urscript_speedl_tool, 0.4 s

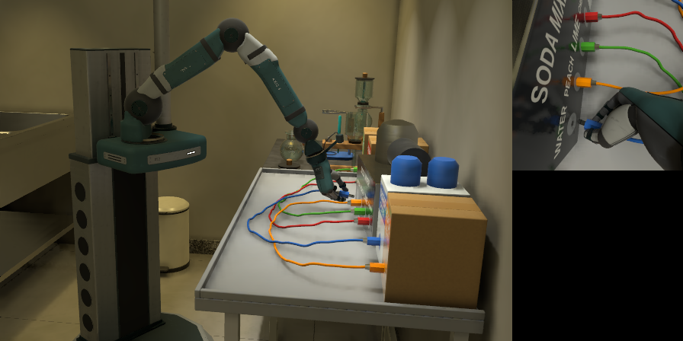R 282 487 1684, 68 58 45, -22 75 -63, 6, tips 18 32 125, 16 62 125, 7 45 63. Base. Camera 540, 0 24 97, 100 -2 0

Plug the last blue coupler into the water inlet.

speedl(in_tool([0.013, -0.003, 0.013, -0.05, -0.03, 0.09]), a=5)
rq_move(255)
set_thumb([0.000, 0.000, 0.000])
set_index([0.000, 0.000, 0.000])
set_middle([0.000, 0.000, 0.000])
set_base([0.000, 0.000, 0.000])
